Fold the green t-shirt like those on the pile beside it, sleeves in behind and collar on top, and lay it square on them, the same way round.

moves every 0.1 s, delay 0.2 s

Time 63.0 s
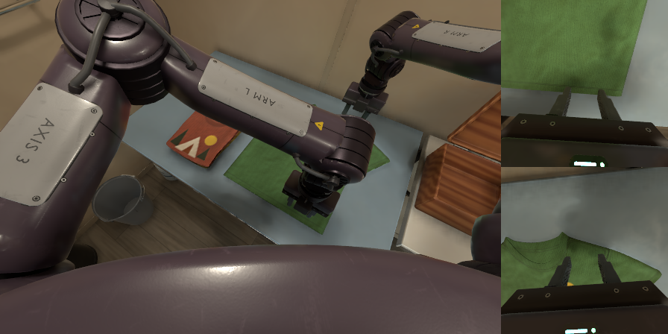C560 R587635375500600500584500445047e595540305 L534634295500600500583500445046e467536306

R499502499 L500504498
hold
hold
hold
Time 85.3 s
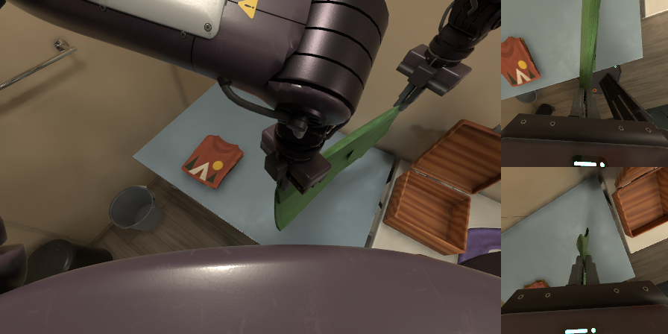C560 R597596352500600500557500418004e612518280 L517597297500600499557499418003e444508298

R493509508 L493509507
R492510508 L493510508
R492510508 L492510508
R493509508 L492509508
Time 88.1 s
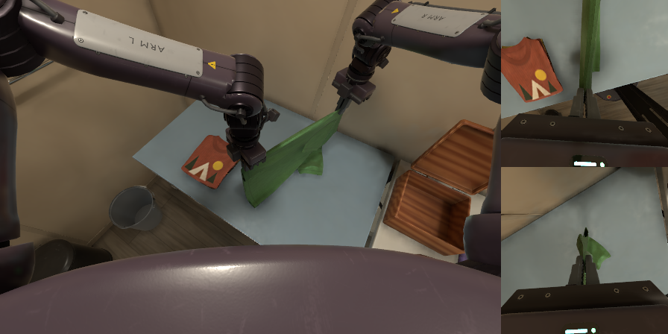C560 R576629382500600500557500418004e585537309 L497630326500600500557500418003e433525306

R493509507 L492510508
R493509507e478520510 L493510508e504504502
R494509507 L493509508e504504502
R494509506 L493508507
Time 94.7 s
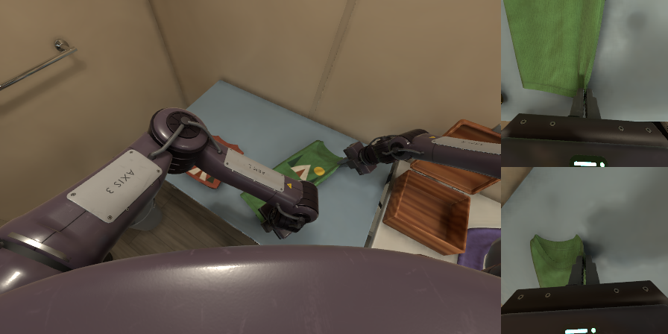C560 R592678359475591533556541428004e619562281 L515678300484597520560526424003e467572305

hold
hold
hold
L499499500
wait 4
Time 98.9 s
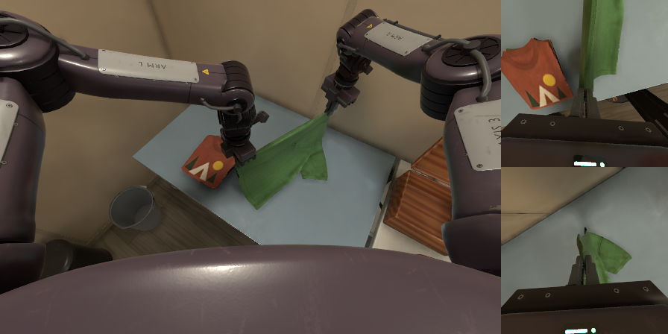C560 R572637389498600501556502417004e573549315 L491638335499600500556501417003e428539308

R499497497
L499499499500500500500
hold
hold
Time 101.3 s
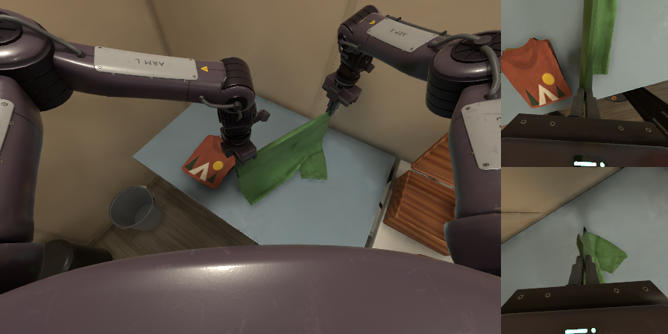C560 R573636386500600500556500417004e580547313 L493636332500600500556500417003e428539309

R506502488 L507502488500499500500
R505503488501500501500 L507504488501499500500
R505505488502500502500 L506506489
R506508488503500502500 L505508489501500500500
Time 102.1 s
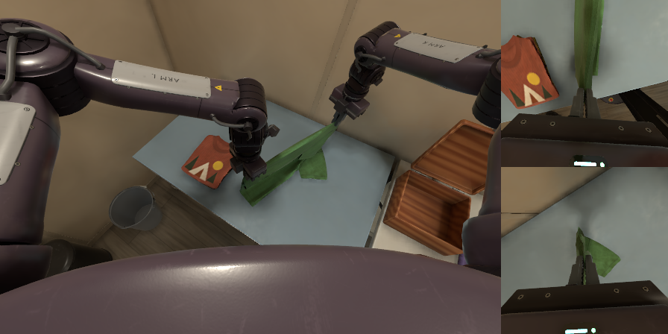C560 R578642378497600504556505418004e596547305 L499642323499600502557502418003e433543310

R505510490503500502500 L504510491502500500500
R504510490503500502500 L504510490502500501500
R504510491503500502500 L504511491
R505510491503500502500 L504511492501500501500e512504501
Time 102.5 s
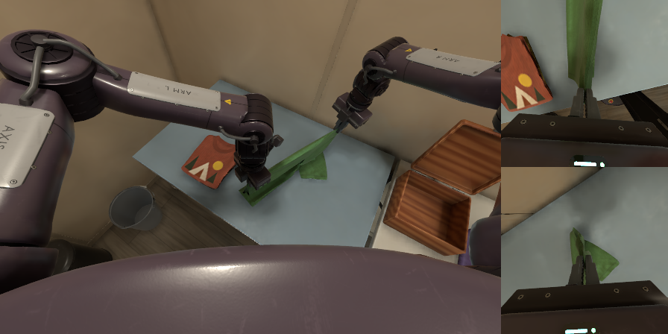C560 R581647374494599508556510418004e603549300 L501647320498600504557504418003e437547311

R504511492503500502500 L504511492502500501500
R504511492503500502500 L504511492502500501500
R504510492503500501500e506503495 L504511491501501501500
R504510491503500501500 L503511492502500501500
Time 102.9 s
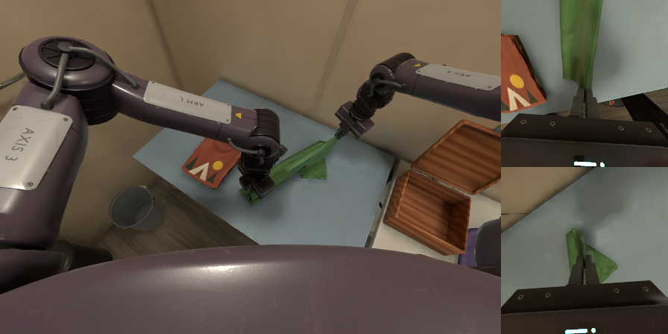C560 R583652371491599513556515419004e608551296 L503652316496600506557507418003e441549311

R503511492503500502500 L503512492502500501500
R504512491503500502500 L504512492
R504510492503500502500 L504511492501500501500
R504510492503500502500 L504510492502500501500
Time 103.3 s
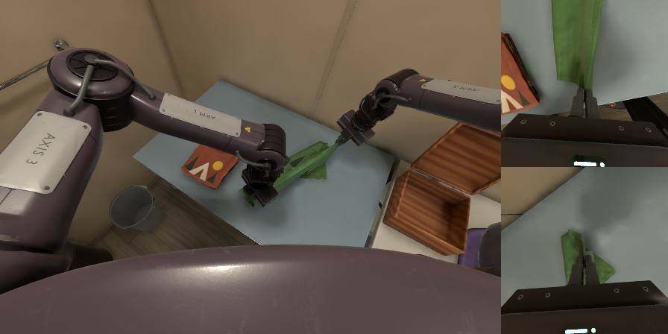C560 R585658368489598517556520419004e612553292 L505658313494599508557510418003e446553312

R504510492503500502500 L504510492502500501500
R504510491503500502500 L504511491502500501500
R505510491503500502500 L504511491502500501500
R505509491503500502500 L504510491
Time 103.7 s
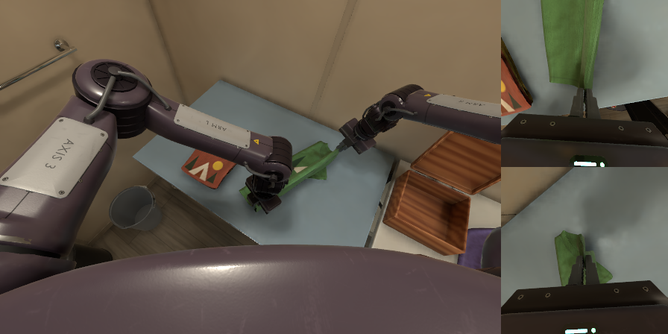C560 R587663365486597521555525420004e615556288 L508663310493599511557513419003e451557311

R505509490503500502500 L505509491501500501500
R505509491503500502500 L505509491502500501500
R504509491503500502500 L505509490502500501500
R505509490503500502500 L505510490502500501500
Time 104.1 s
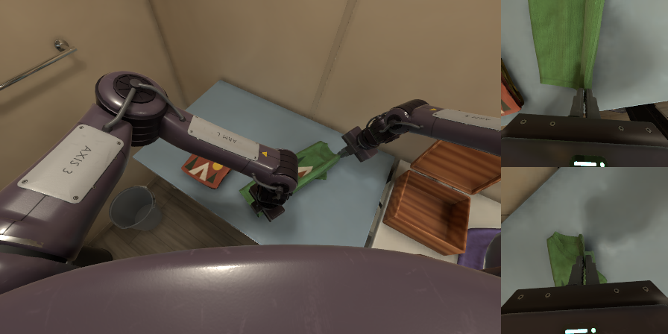C560 R590667361483595525554530422004e618558283 L510668307491599513557516419003e456561310

R505508490503500502500 L505509491
R505508490503500502500 L505509490501500501500
R505508490503500501500 L505509490502500501500
R505508490503500501500 L505508491e509514495
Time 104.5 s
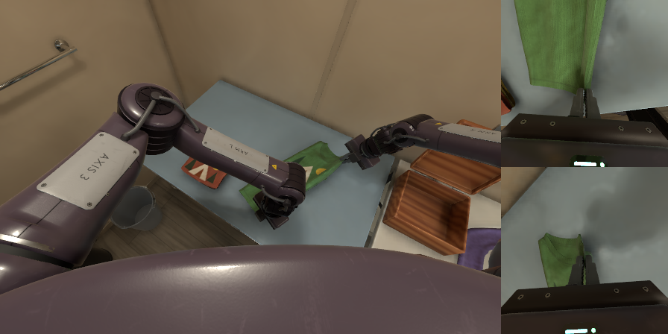C560 R592672358480594529553535423004e621559279 L513672303490598515556518419003e461565308

R504507491502500502500 L504507492502500501500e506515495
R504506492502500502500 L504506492e507512495
R504504494502500501500 L504505493
R502504494502500501500 L502504494501500501500
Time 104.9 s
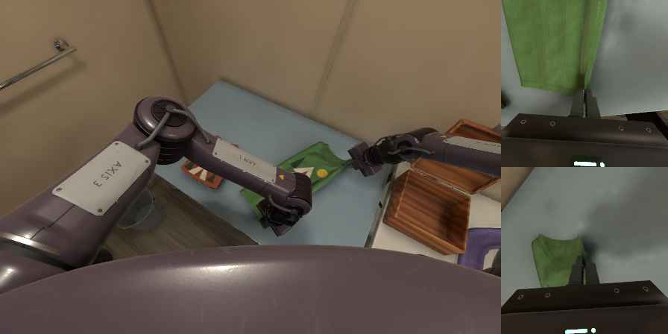C560 R595675354478592532552539424004e622560276 L515676300488598517556521420003e464570306

R501503495 L502503495
R502501496 L501502496
R501500497501500500500 L500502497
hold
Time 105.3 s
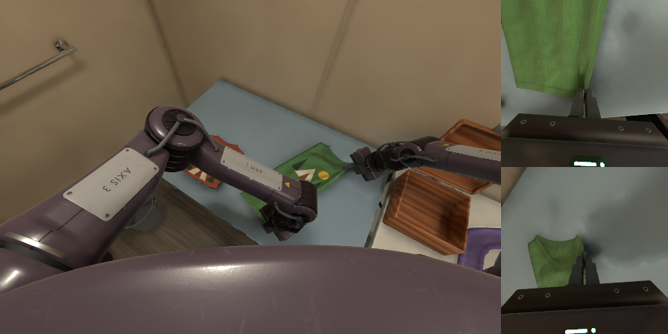C560 R596678352477591534552541425004e623561274 L517678298487597518556522420003e466572305

hold
hold
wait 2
R499499501
R499499502
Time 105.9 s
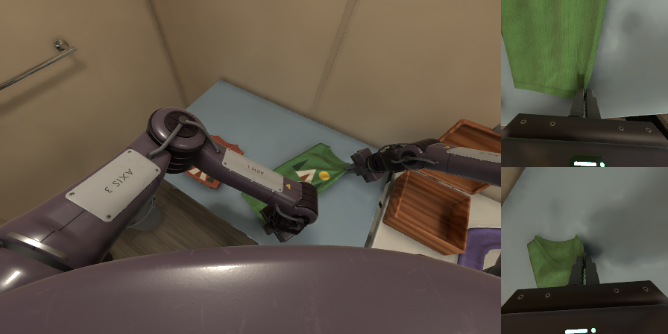C560 R596678352477591535552542425004e623561274 L517678297487598518556522420003e466572305

hold
R500498500
hold
hold
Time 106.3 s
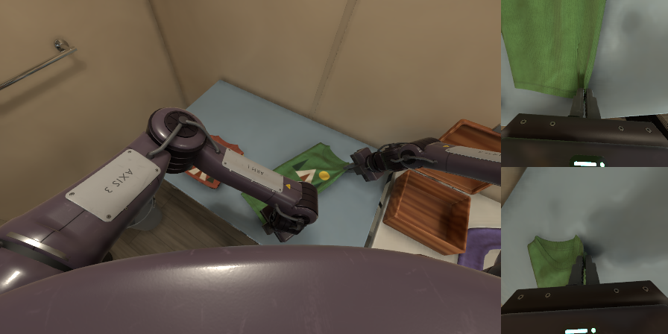C560 R596678352477591534552542425004e623561274 L517678297487598518556522420003e466572305

R499499499
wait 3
R499500499500500500516 L499499498501501500517
R499500498500500501526 L499499498501501500527
R500499497 L500499497500500500500
R501498496 L501499496499500500500
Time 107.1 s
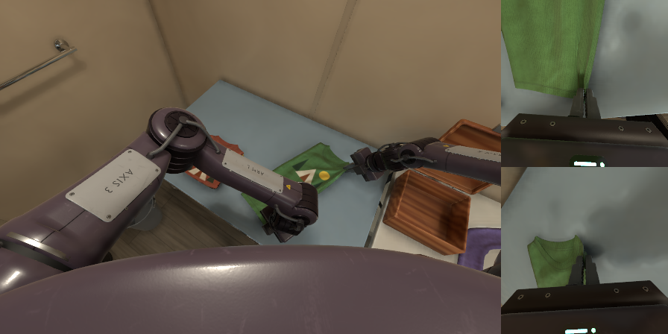C560 R596678352476591534552542425004e623561275 L517678297487597519555523420003e467572305

R502498494 L503499494498500499500
R503498493 L503499493497500498500
R504498492 L503498493497501498500
R504497492 L504497493497501497500
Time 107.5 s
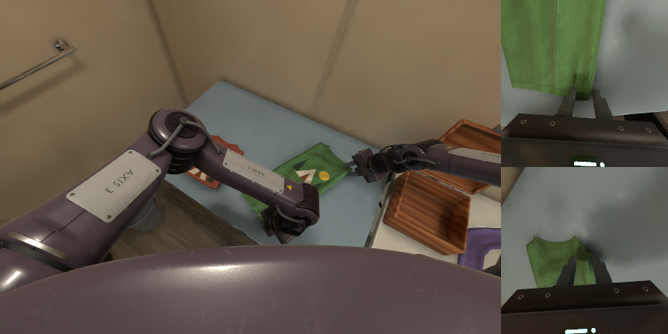C560 R598678351476591535552542425030e623561273 L518678295489598516556520419030e466572305

R505496491499501499500 L504496493496500497500
R504494491 L504495492495500497500
R504493491498500498500 L504494492495500497500
R505491491496500497504 L503492493496501497504
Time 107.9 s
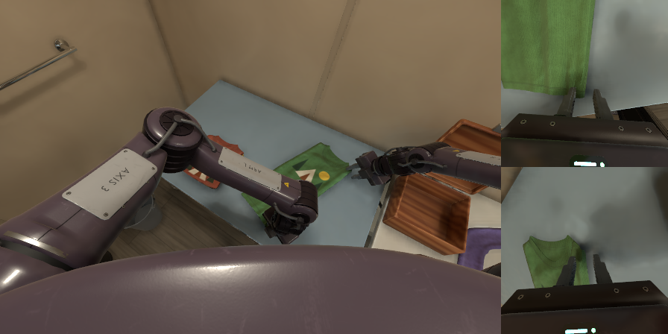C560 R600676347477591534551541425030e625560269 L520676292493599510556512418030e464572306

R504487493495500497500 L502488493496501497500
R503484494495500496510 L502484494496500497510
R501479496493500495500e499492505 L501480496496500497500
R500475498491500494515e497491511 L500476497497500498505
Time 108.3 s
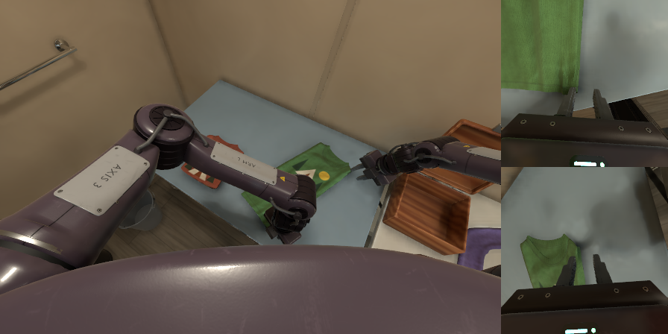C560 R602671344481594528553533422030e626557267 L522671290497600504556505417040e460571307

R499471500490501493500e494490516 L498472501498500499500e494484505
R498469500489501492505 L497470502499500499505e494480505
R497470501489500493500 L497471503e498476504
R496472503490500494500 L497473503500501500500e501474503
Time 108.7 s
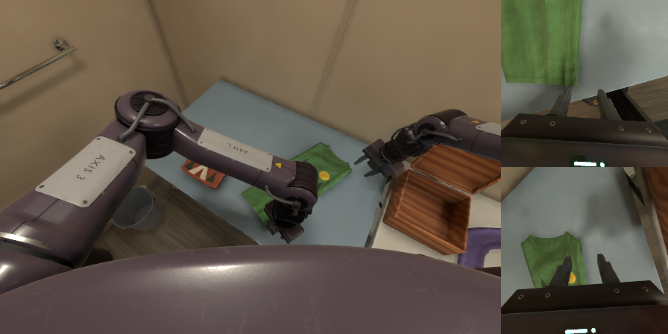C560 R602660344491599514555516418050e625553272 L522660290500600500556500417050e456564310

R497477503492501495500 L496477503e500478502
R498482501494501496500 L496483503
R498490499496501497500 L497491502
L498497500
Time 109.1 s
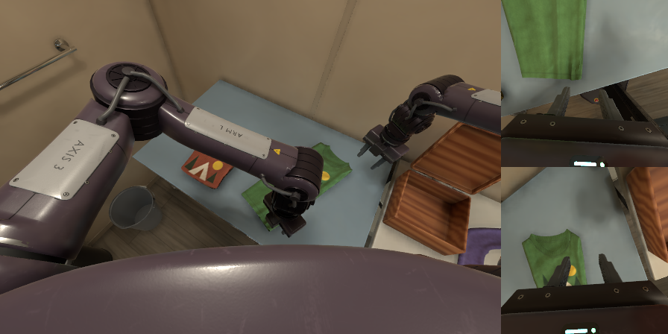C560 R602650345499600501555502417050e621549279 L521650291500600500555500416050e455554311

hold
R500499499
R499499499
R497499500500499500500 B500500499
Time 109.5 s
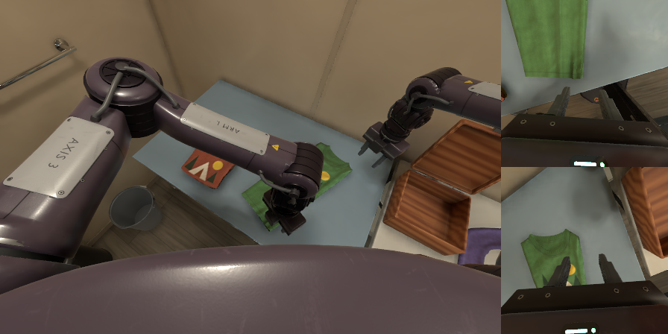C560 R602649345500600500554500416050e620549280 L520649292500600500555500416050e455554311

R496499501 L498500499 B500500498
R495499502500499500500 L497499500 B500500496
R494499503 L496499500500499500500 B500500494
R493499504500499500500 L495499500500498500500 B500500492
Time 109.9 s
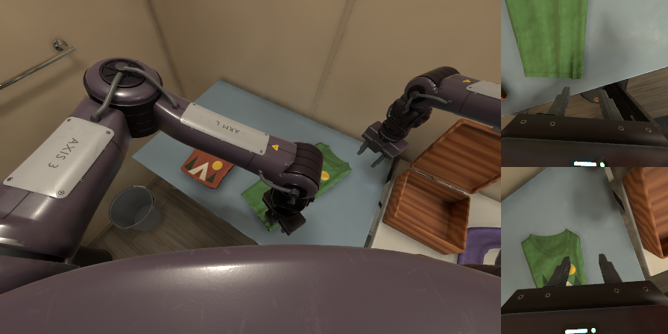C560 R600649346500600500555500417050e620549281 L520649292500600500555500416050e454554311

R492499505500498500500 L495500500500498500500 B500500491
R490499506501497500500 L494500500500498500500 B500500490
R488498507501497500500 L493500500500498500500 B500500488
R487498507500498500500 L492499500500497500500 B500500487
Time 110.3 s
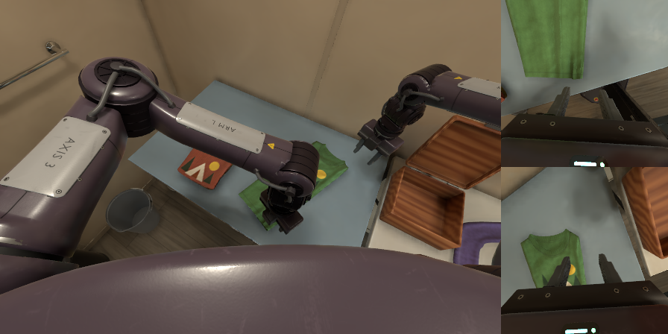C560 R597649349500600500558500418050e618549284 L518649292500600500558500418050e452554311

R485499508500497500500 L492499500500497500500 B500500485
R484499509500497500500 L491499501501497500500 B500500484
R484499510500497500500 L490500501501497500500 B500500483
R483499510500496500500 L490500501500496500500 B500500482
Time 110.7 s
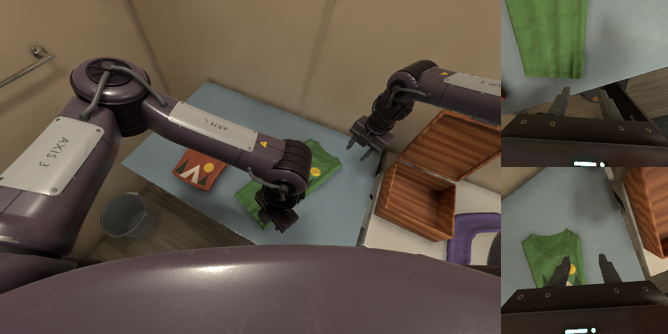C560 R591649353500600500561500421050e614549289 L515649293500600500561500421050e449554311

R481499510500496500500 L490499500500496500500 B500500481
R480499511500496500500 L489499500500496500500 B500500480
R479498511501496500500 L488499500500496500500 B500500479
R478498511501496500500 L488500500500495500500 B500500478
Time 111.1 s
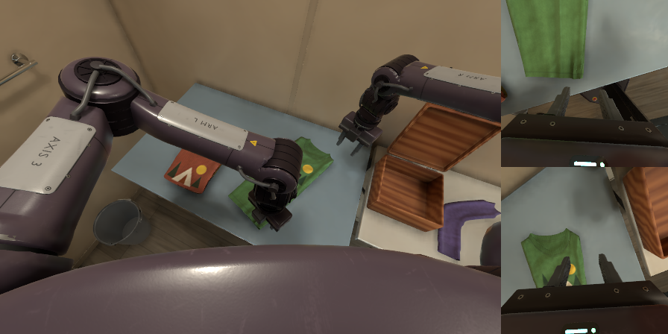C560 R583649358500600499566500425050e609549295 L511649294500600500566501425050e445554312

R478499511500496500500 L488500500500495500500 B500500477
R477499511500495500500 L488500500500496500500 B500500477
R476499510500495500500 L487499500500496500500 B500500477
R475499510500495500500e477499516 L487499499500495500500 B500500477
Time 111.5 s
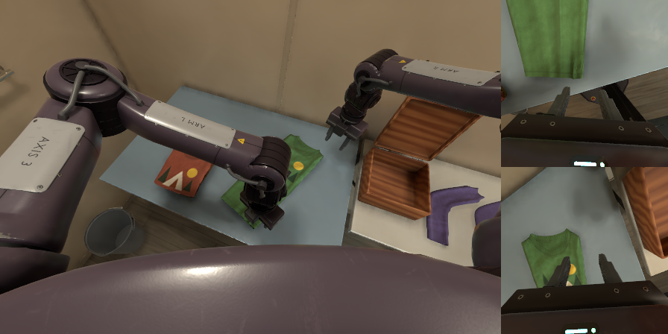C560 R574649364500600500571500430050e602550301 L506649294500600500571500429050e440555311

R475499510501495500500 L487499499500495500500 B500500476
R475498510501495500500 L487500499500495500500 B500500476
R475499508500495500500 L487500499500495500500 B500500476
R474499508500495500500 L487499498500495500500 B500500476
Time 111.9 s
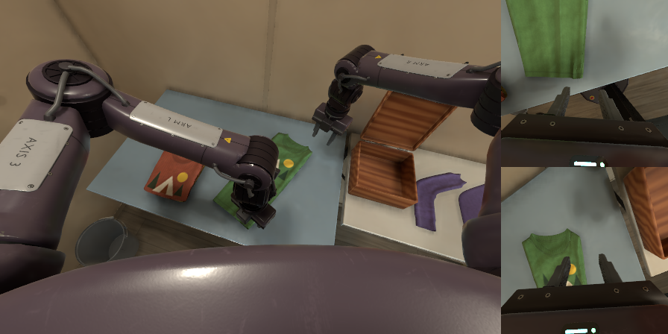C560 R563649369500600500576500435050e594550307 L500649294500600500576500435050e434555311

R475499508500496499500 L488499498500495500500 B500500476
R475499508500496499500 L488500498500496500500 B500500477
R475499507500495500500 L488500498500496500500 B500500478
R476499505501495500500 L488499498500495500500e489495498 B500500478
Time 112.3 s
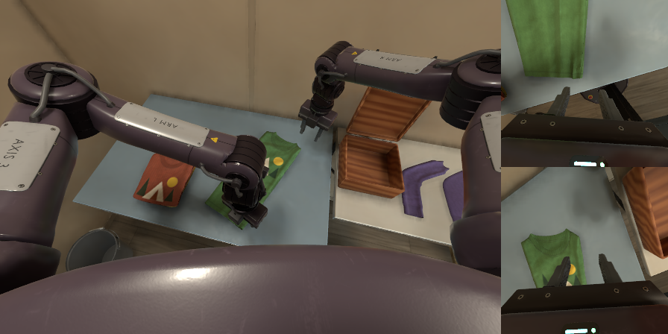C560 R552649373500600499581499441050e584551312 L495649294500600500580500441050e429555310

R477499505501496500500 L488499498500496500500e490497497 B500500479
R478498505500496500500 L489499497500496500500e488499497 B500500480
R478499504500496500500 L490500497500496500500 B500500480
R479500503500497500500 L490500498500496500500 B500500481
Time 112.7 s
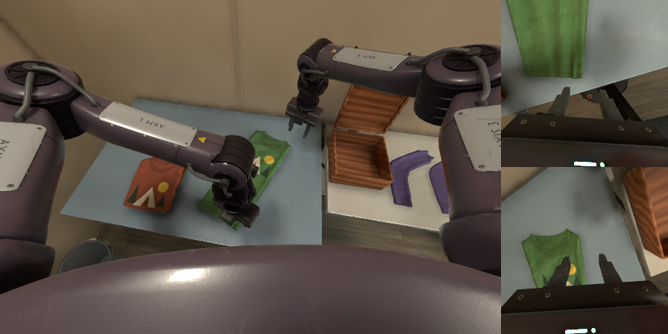C560 R542649376500600500584500447050e575551315 L490649293500600500584500446050e424554309

R481499503500497500500 L491499498500497500500 B500500482
R482498502500496500500 L491499497501497500500 B500500484
R484499501500497500500 L492500497501497500500 B500500485
R485499501501497500500 L493500497500497500500 B500500486
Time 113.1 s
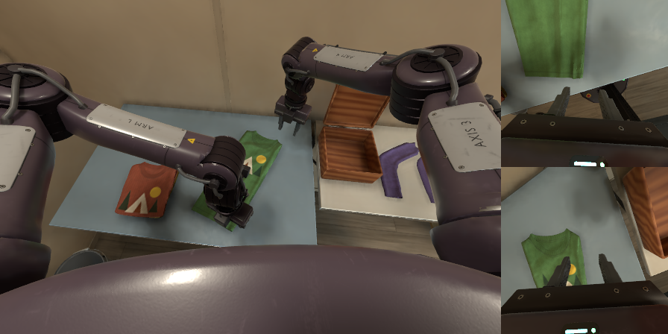C560 R534649378500600499587500451050e566552316 L487649293500600500587500451050e421554307

R487499501 L494499497500497500500 B500500487
R489499500500498500500 L495499498500498500500 B500500489
R490500499500498500500 L496500498500498500500 B500500491
R492499500500498500500 L496500498 B500500492
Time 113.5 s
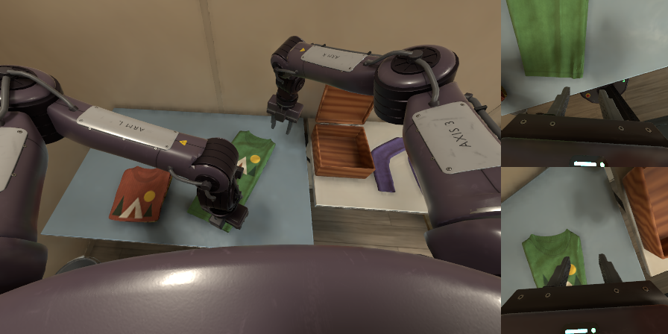C560 R528649379500600500589500454050e561553317 L484649292500600500589500454050e418554307

R493499499 L497499498500499500500 B500500493
R495499499 L498499498 B500500495
R497499498
L499500499 B500500499
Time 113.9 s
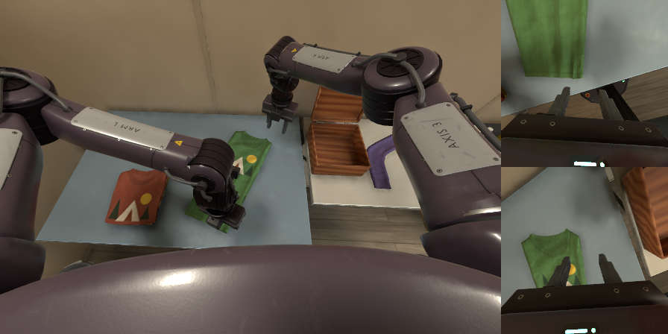C560 R524649379500600500590500456050e557554317 L483649292500600500590500456050e416554306

R500499498
hold
R500499498500499500500
hold
